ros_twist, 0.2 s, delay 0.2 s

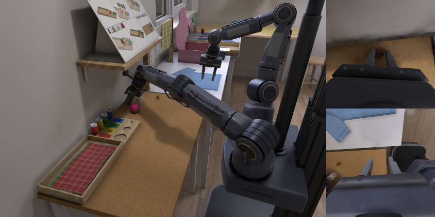R 344 -324 892, 9 1 -100, -99 -9 -9, 46. L 734 -117 778, 52 -7 -85, -12 -99 0, 30. Base. Camera 104 907 1405, 33 -80 -50, -93 -37 -1

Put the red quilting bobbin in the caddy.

right_twist: {linear: {x: 0.000, y: 0.000, z: 0.000}, angular: {x: 0.00, y: 0.00, z: 0.00}}
right_gripper: {position: 0.046}
left_twist: {linear: {x: -0.001, y: 0.002, z: -0.002}, angular: {x: 0.00, y: 0.00, z: 0.00}}
left_gripper: {position: 0.027}
cmd_vel: {linear: {x: 0.000, y: 0.000}, angular: {z: 0.00}}
